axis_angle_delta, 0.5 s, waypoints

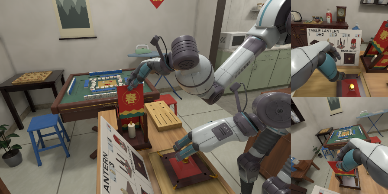R 800 -140 341, 71 -8 -70, -12 -99 -1, 0, tips 21 49 153, 34 67 154, 9 70 154. L 663 111 207, 14 -53 -84, -97 -24 -1, 57, tips 22 -20 153, 30 -97 154, 5 -97 154. Camera 888 447 576, -22 -87 -44, -97 26 -3

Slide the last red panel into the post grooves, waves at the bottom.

right position: 0.1 0.0 -10.4; rotation: 0.74 0.67 -0.07 0.6; gripper: 0.1; thumb: 0.2 0.7 -0.2; index: -0.1 -0.4 -0.1; middle: -0.1 -0.4 -0.1
left position: 0.0 0.0 0.0; gripper: 5.7; thumb: 0.0 0.0 0.0; index: 0.0 0.0 0.0
